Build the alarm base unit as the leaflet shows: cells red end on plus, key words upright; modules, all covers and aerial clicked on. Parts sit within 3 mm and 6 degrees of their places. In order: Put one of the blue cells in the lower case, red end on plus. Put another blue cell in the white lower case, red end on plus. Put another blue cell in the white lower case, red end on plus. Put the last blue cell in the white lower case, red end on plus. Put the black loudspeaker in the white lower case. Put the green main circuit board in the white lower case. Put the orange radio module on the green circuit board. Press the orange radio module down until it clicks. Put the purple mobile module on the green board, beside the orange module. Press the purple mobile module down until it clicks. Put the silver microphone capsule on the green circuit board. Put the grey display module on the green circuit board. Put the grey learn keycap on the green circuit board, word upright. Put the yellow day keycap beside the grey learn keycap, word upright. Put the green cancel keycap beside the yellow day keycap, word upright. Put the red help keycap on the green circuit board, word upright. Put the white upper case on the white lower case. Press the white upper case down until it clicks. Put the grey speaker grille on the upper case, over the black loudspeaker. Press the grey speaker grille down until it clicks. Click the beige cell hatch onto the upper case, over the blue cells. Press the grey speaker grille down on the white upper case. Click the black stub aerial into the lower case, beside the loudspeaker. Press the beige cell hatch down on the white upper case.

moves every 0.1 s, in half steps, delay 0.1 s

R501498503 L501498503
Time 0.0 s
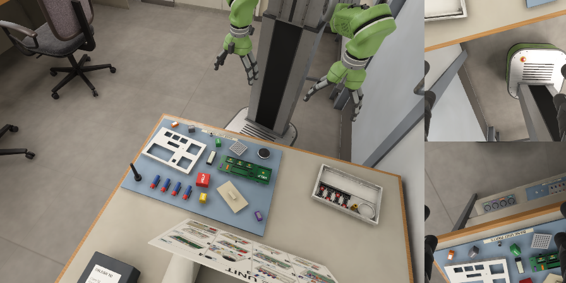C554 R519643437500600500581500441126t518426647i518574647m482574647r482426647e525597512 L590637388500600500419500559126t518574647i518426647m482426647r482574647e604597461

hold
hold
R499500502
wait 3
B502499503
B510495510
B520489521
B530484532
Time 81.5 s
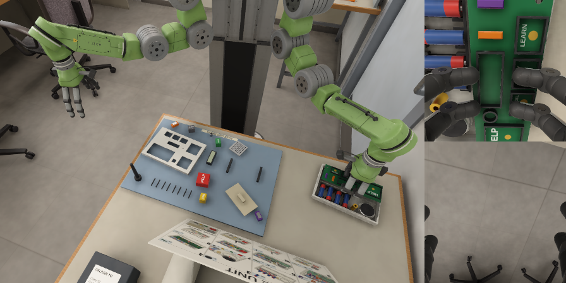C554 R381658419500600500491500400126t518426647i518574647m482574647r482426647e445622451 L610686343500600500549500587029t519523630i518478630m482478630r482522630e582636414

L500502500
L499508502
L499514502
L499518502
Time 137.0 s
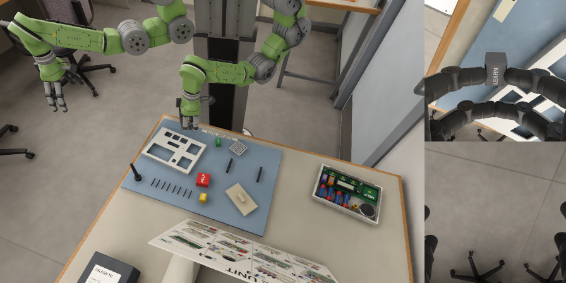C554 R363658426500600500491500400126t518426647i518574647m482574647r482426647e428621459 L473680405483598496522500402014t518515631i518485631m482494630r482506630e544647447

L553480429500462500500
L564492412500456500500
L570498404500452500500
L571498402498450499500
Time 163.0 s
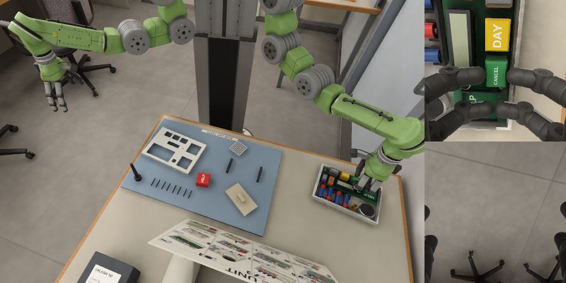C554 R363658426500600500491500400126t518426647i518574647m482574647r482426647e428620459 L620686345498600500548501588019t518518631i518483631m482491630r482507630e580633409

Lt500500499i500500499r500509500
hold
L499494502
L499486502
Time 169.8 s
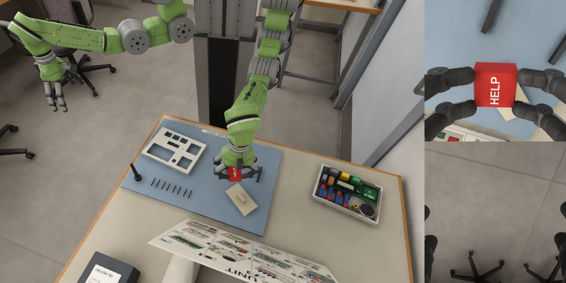C554 R363658426500600500491500400126t518426647i518574647m482574647r482426647e428620459 L517672348499600499600501506035t518526630i518475631m482474631r482525631e540630419

L618446490501470498500
L616446489501470498500
L616448489503470499500
L618460490501468498500
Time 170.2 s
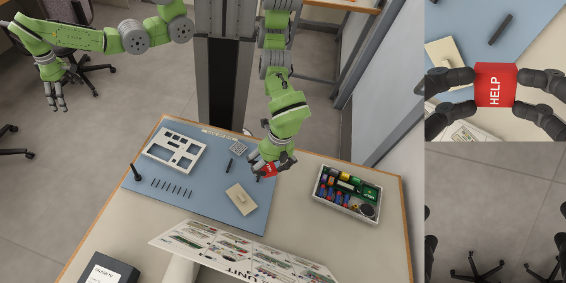C554 R363658426500600500491500400126t518426647i518574647m482574647r482426647e428620459 L542661345499600500596501529035t518526630i518475631m482474631r482525631e548623419

L618476490501468498500
L618496490501470498500
L620514491501470498500
L620530491498468499500
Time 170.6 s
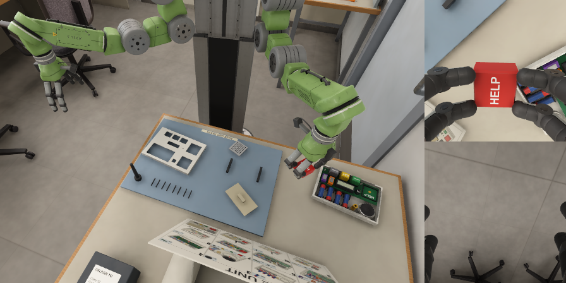C554 R363658426500600500491500400126t518426647i518574647m482574647r482426647e428620459 L567658343499600501587500550036t518526630i518475631m482474631r482525631e556618416

L620538489498468499500
L618540488499470497500
L620538489499470497500
L620538489499468497500
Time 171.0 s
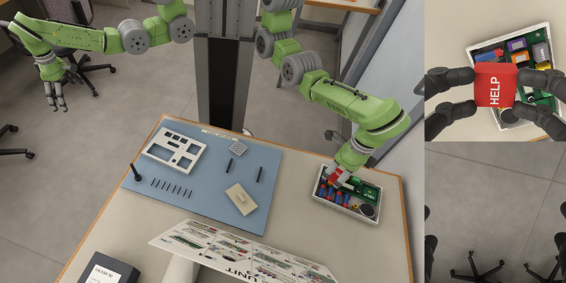C554 R363658426500600500491500400126t518426647i518574647m482574647r482426647e428620459 L593666340499600501573500569035t518526630i518475631m482474631r482525631e566621411

L618540490497468497500
L609540491497472497500
L597540492497474497500
L572540494497480497500
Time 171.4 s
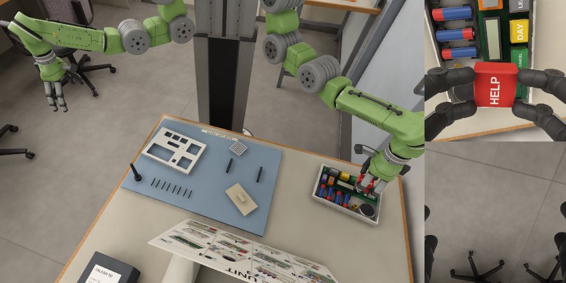C554 R363658426500600500491500400126t518426647i518574647m482574647r482426647e428620459 L618675338499600501555500583035t518526630i518475631m482474631r482525631e579621404

L547536497497488497500
L520526498
L504516500
L498508499498500499500
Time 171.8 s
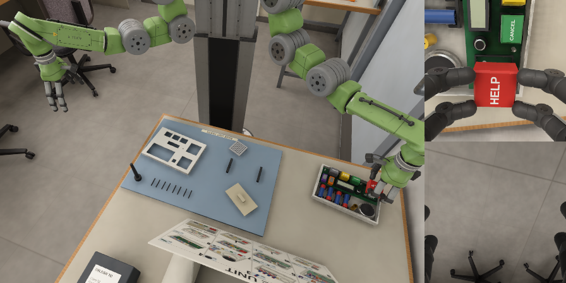C554 R363658426500600500491500400126t518426647i518574647m482574647r482426647e428620459 L627682337500600501549500587035t518526630i518475631m482474631r482525631e585622402

hold
L499500502
hold
hold
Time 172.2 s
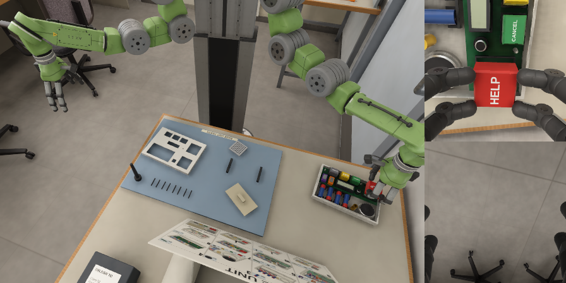C554 R363658426500600500491500400126t518426647i518574647m482574647r482426647e428620459 L627683337500600500549500587036t518526630i518475631m482474631r482525631e585622402

hold
hold
L497498503
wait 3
L500500500500498500500
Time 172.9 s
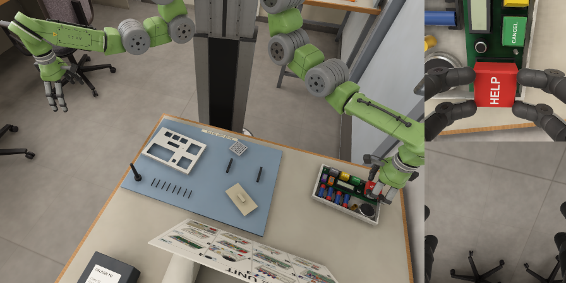C554 R363658426500600500491500400126t518426647i518574647m482574647r482426647e428620459 L626683337500600500549500587036t518526630i518475631m482474631r482525631e585623402

L500504500
L499510502497498501500
L501514503
L501510503
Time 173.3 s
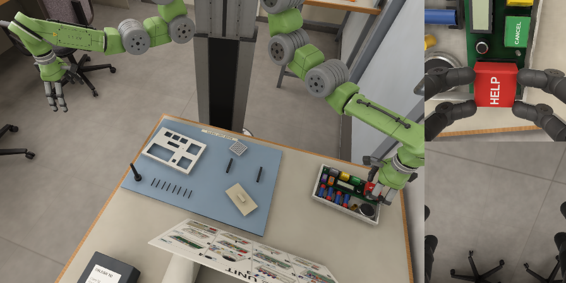C554 R363658426500600500491500400126t518426647i518574647m482574647r482426647e428620459 L626685337499600499547501588036t518526630i518475631m482474631r482525631e585623402

L499504502t500497499i500506497m500506497r500493497
L499504502t500499500i500502499m500502499r500498499
Lt500501500i500499500m500499500r500501500
L499500502t500502500i500498500m500498500
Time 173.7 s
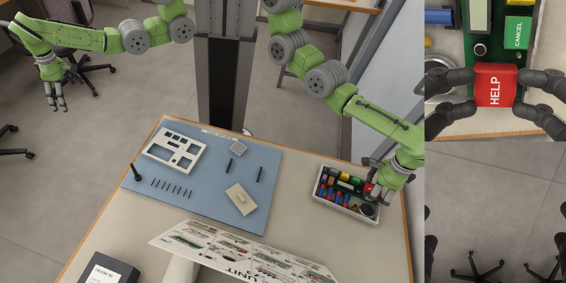C554 R363658426500600500491500400126t518426647i518574647m482574647r482426647e428620459 L627686337499600499547501588036t518526630i518475630m482474630r482525631e585624402

Lt500503500i500497500m500497500r500502500
Lt500503500i500497500m500497500r500503500
Li500497500r500503500
L499496502r500503500
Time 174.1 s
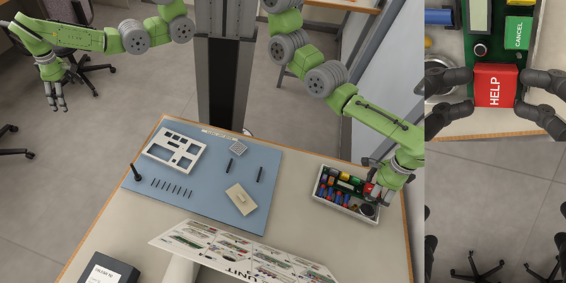C554 R363658426500600500491500400126t518426647i518574647m482574647r482426647e428620459 L627686337499600499547501588042t518529630i518472631m482471631r482528631e585624402

L499490502m500499500
L494484504
L476476505
L455474509t500496500i500503500m500503500r500497500
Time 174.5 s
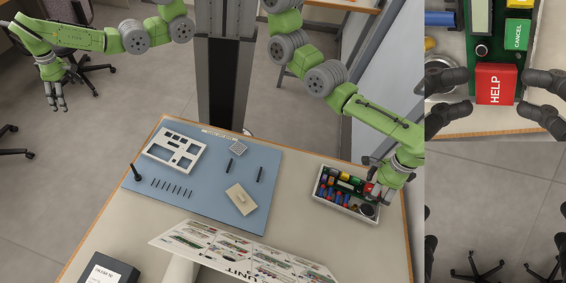C554 R363658426500600500491500400126t518426647i518574647m482574647r482426647e428620459 L625684337499600499547501588044t518530630i518470631m482470631r482530631e585624403

L426480514t500490500i500508500m500509500r500491500
L401486516t500498500i500501500m500501500r500498499
L385492518t500498499i500504498m500504498r500496498
L378498521t500499500i500504500m500504500r500496500
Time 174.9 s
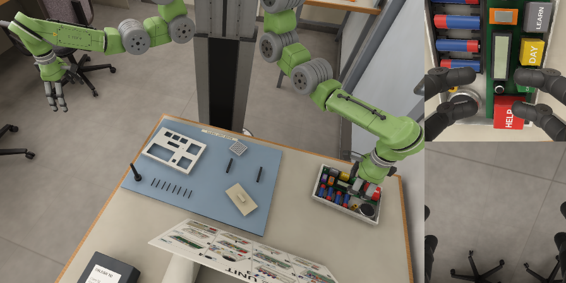C554 R363658426500600500491500400126t518426647i518574647m482574647r482426647e428620459 L608680340500600498547502588034t518525630i518474631m482475631r482525630e576626408

Re498498499 L373500521e442518538
L373500521t500497501i500504501m500504501r500496501
L376502520t500497500i500504500m500503500r500497500
L376502520t500496500i500503500
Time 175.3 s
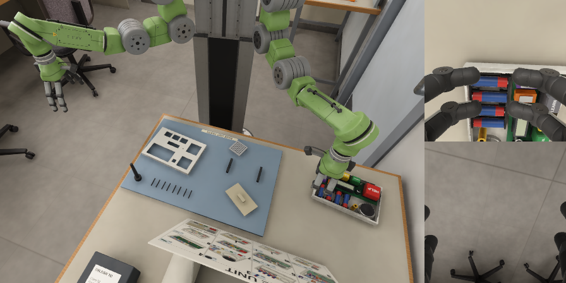C554 R363658426500600500491500400126t518426647i518574647m482574647r482426647e428620459 L581680344500600498547501588027t518522631i518479630m482480631r482520631e563630417

L376500520t500500499i500502499m500502499r500497499
L373500521t500498499i500505498m500506498r500494498
L374500524t500501500i500501500m500501500r500499500
L378500525t500498499i500503499m500503499r500497499
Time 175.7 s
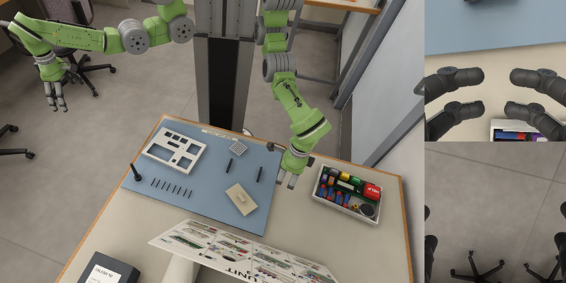C554 R363658426500600500491500400126t518426647i518574647m482574647r482426647e428620459 L554680348500600498547501588020t518519630i518483629m482484629r482516629e553630425

L379502532t500499501i500498501m500498501r500503501
L380502540i500498501m500498501
L382500545
L383500549502500501500
